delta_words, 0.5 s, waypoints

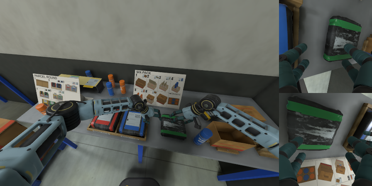R 250 535 311, -34 93 16, -94 -32 -10, 84, tips 19 -50 131, 19 50 131, -19 51 131, -19 -51 131. L 99 570 338, 52 85 7, 85 -52 -1, 69, tips 19 43 131, 19 -43 131, -19 -43 131, -19 43 131. Base. Head 0 44. Camera 1530, 0 70 72, 100 0 0

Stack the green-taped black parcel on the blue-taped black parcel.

R right 54 down 46 cw 13 tipleft 2 open 1t500500500i500500500m500500500r500500500 L right 65 down 19 near 1 tipaway 6 cw 13 tipright 6 open 1t500501501i500500500m500499500r500500501 B500499500
